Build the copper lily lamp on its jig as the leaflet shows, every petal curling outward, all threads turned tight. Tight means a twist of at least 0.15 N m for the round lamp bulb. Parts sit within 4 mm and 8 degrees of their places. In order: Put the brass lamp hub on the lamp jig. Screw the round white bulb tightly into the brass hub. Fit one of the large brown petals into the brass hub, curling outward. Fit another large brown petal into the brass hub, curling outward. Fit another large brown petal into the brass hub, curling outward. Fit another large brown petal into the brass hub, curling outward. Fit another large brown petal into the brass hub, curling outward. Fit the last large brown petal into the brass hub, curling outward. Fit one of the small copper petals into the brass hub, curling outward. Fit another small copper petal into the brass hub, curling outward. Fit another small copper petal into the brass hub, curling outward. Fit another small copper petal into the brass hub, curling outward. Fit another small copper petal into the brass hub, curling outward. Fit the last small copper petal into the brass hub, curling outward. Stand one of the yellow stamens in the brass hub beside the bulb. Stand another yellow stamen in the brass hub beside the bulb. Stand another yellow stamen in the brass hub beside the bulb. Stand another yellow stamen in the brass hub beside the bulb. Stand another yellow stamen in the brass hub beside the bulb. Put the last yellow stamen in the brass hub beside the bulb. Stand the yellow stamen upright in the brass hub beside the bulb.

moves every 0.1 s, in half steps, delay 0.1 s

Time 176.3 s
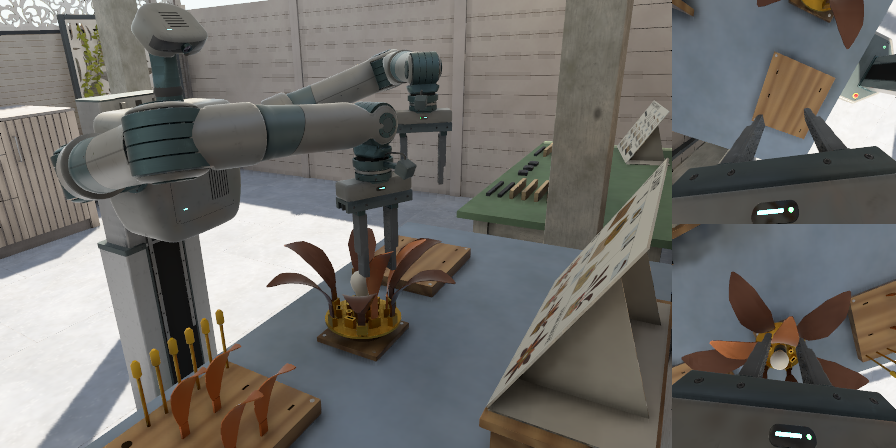C520 R515602460501600498410500457045e442528415 L550585546500600500400500507073e537522631

R497514499
R497514499
R497512499
R497512499
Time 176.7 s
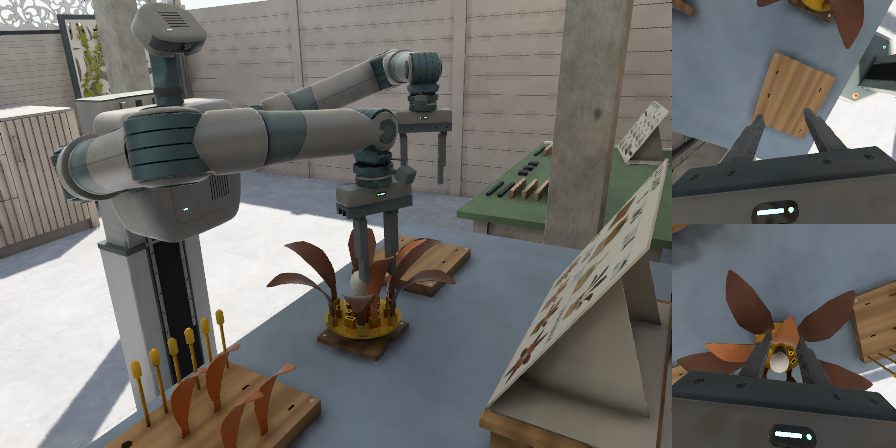C520 R515604460501600498410500457045e443530415 L550586546500600500400500507073e537522631

R497510499
hold
R496502500
hold
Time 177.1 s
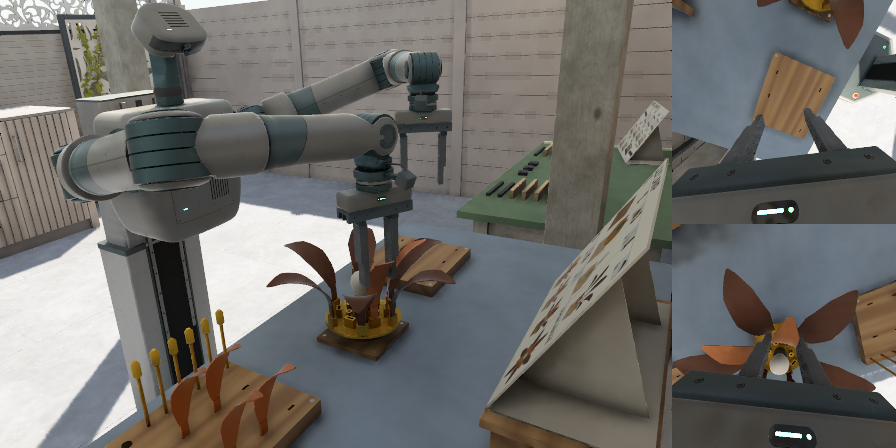C520 R515606460501600497410500457045e443531415 L550586546500600500400500507073e537522631

hold
hold
R497498499500500500510
R497498499500500500509
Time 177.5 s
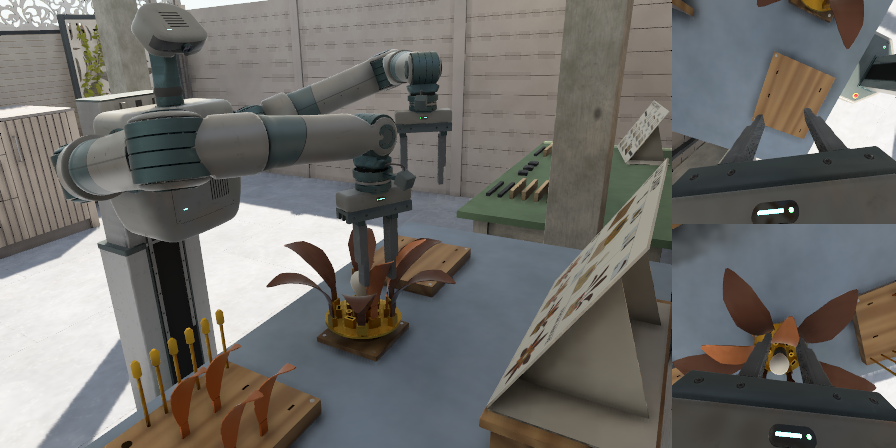C520 R515606460501600497410500457046e443531414 L550586546500600500400500507073e537522631

hold
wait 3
R497474499
R496444498e497470507
R490404495500498500500e485446507
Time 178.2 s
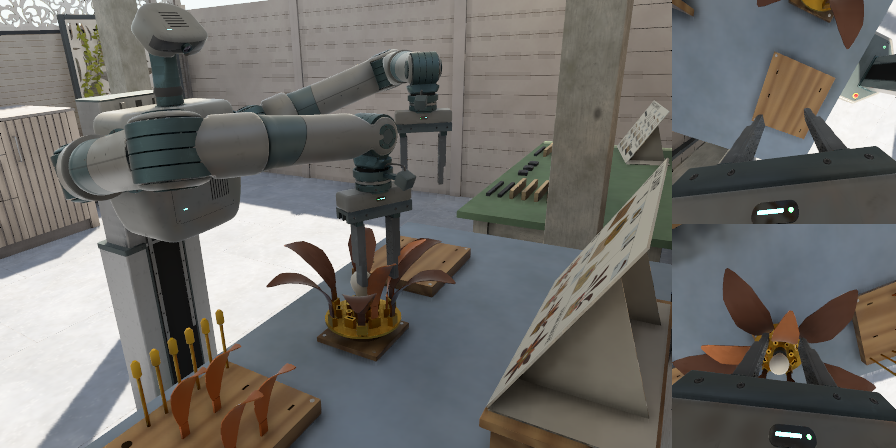C520 R515605460501600497410500457054e443531415 L550586546500600500400500507073e537522631

R477380486500494500500e472436500
R450376467500488500500e446440481
R421390447500484500500e422452460
R394422426501478502500e398474440
